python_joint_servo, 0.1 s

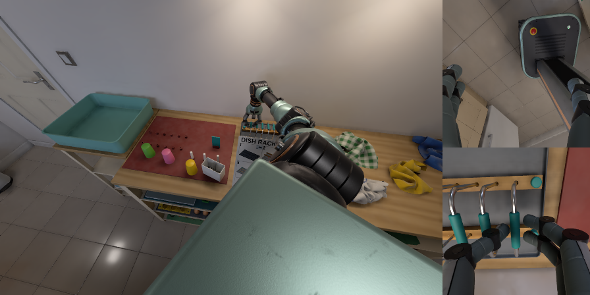R joints 19 59 49 54 -86 -66, 400 -708 971, 0 0 -100, 85 52 0, 16, tips 0 -17 146, 12 17 147, -12 16 147. L joints -50 14 133 11 -85 90, 145 258 868, -5 -4 -100, -15 -99 4, 126, tips 0 75 145, 12 -74 147, -12 -74 147. Torso joints 846. Base. Head -50 51. Camera 100 -61 1602, 40 -48 -78, -77 -64 0
right.servo_j([0.329, 1.026, 0.860, 0.950, -1.493, -1.144])
right.gripper.move(0.016)
right.move_thumb(0.000, -0.017, 0.146)
right.move_index(0.012, 0.017, 0.147)
right.move_middle(-0.012, 0.016, 0.147)
left.servo_j([-0.871, 0.241, 2.325, 0.200, -1.485, 1.575])
left.gripper.move(0.126)
left.move_thumb(0.000, 0.075, 0.145)
left.move_index(0.012, -0.074, 0.147)
left.move_middle(-0.012, -0.074, 0.147)
torso.move(0.846)
base.move(0.000, 0.000, 0.000)
head.move(-0.879, 0.889)

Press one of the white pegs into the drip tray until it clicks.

right.servo_j([0.325, 1.034, 0.871, 0.959, -1.500, -1.139])
right.move_thumb(0.000, -0.016, 0.146)
right.move_index(0.012, 0.017, 0.146)
head.move(-0.878, 0.889)
